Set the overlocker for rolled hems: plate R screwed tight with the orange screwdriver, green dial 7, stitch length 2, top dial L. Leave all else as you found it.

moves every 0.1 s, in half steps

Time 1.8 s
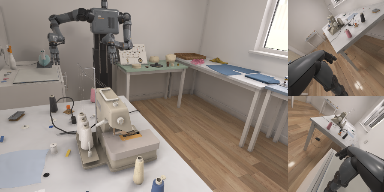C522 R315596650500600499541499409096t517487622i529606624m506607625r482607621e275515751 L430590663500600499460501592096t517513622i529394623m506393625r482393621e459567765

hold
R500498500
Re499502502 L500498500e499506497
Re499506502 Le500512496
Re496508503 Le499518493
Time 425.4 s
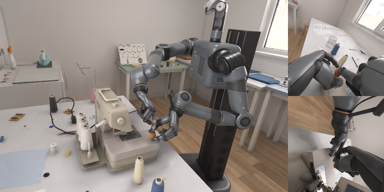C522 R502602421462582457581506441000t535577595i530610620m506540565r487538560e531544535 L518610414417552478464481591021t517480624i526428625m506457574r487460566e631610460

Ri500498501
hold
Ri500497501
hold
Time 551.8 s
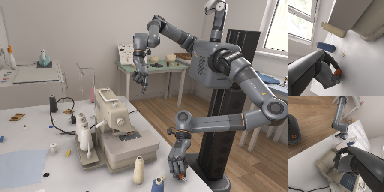C522 R493576476458590506553530420000t535577595i530610621m506540565r487538560e522505574 L544637387529587460563514576005t514470623i525440624m506456572r487460564e633576413

Li498522490m500500497r500500497
Lt506478493m500500497r500500497
Lt507478493m500500497r500500497
hold
Lt508478492m500500497r500500497
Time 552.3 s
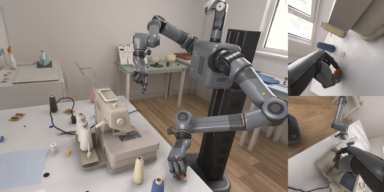C522 R493576476458590506553530420000t535577595i530610621m506540565r487538560e522505574 L544637387529587460563514576005t513469623i525440624m506456568r487460560e633576413

hold
Lm500500497r500499498
hold
hold
L501498498i498523490m500499498r500499499
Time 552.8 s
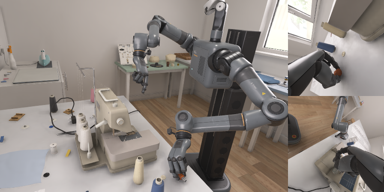C522 R493576476458590506553530420000t535577595i530610621m506540565r487538560e522505574 L544637387529587460563514576005t514469623i525440624m506456565r487459558e633576413

L501492498
L500480500t507481494i498520491r500499499
L499470502t507488497i499514495r500499499
L500464500t506491498i499511496
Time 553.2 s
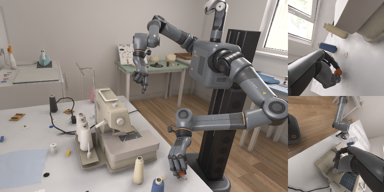C522 R493576476458590506553530421000t535577595i530610621m506540565r487538560e522505574 L544633387529587461563514576006t515470623i525440625m506455563r486458557e634575413

L500466500
L500476500i499511496
hold
hold
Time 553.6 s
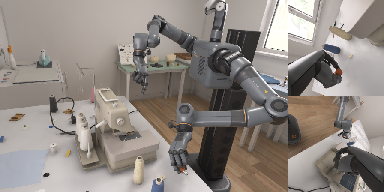C522 R493576476458590506553530420000t535577595i530610621m506540565r487538560e522505574 L544629387529587461563513576007t517471623i525439625m506455563r486457556e634574412

hold
hold
L498490499505496507500e507494499
L498480499513494515500
L497472501521492521500t501489497i499510496
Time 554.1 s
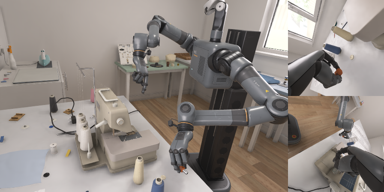C522 R493576476458590506553530420000t535577595i530610621m506540565r487538560e522505574 L544627387527589463561513578007t517471623i525439625m506455563r486457556e636573412

L497466501524490525500
L496464500525488526500
L496464500525488526500
L495464502525488527500
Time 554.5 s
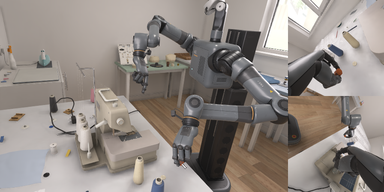C522 R493576476458590506553530420000t535577595i530610621m506540565r487538560e522505574 L542620388510598484552508585007t516471623i525439624m506455563r486457556e642576417

L495464502523488527500
L486464506520488527500
L472464511515486529500e496522513
L450462520508484530500e476526504
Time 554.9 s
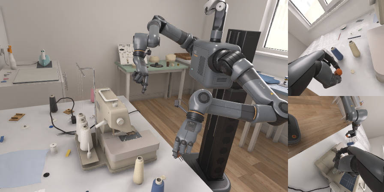C522 R494576476458590506553530420000t535577595i530610621m506540565r487538560e522505574 L538612390489599499542505590007t516471623i525439624m506455563r486457556e644581422

L433460528502482532500e458534500
L427460531500480531500e448536497
L430462530502480532500t503488497i499511496e445536500
L440472529504482533500e456534508
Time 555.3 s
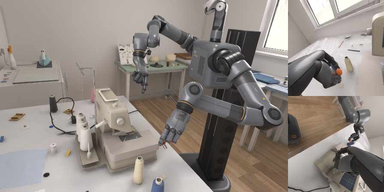C522 R493576476458590506553530420000t535577595i530610621m506540565r487538560e522505574 L523603396467594498527512595007t516471623i525439624m506455563r486457556e633588421

L452484526509486531500t503486496i499514495
L467498522516488532500t503483495i498516494
L477508520520490532500t502490497i499510497
L483512521523492531500
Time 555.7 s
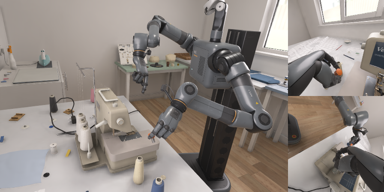C522 R493576476458590506553530420000t535577595i530610621m506540565r487538560e522505574 L514602401446584503515507599007t515470623i525439624m506455563r486457556e629595427

L483514521523492531500t503490498
L481514520521492530500
L479514521521492530500
L475514519521492530500e501526545
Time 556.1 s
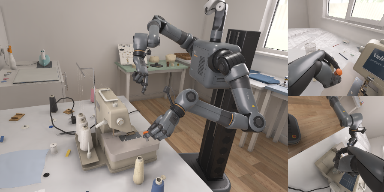C522 R493576476458590506553530420000t535577595i530610621m506540565r487538560e522505574 L509604406428568512510493599007t515470623i525439625m506455563r486457556e630602437

L471518519519492529500e494524544
L462524515516494523500
L457526510512494517500
L472516507
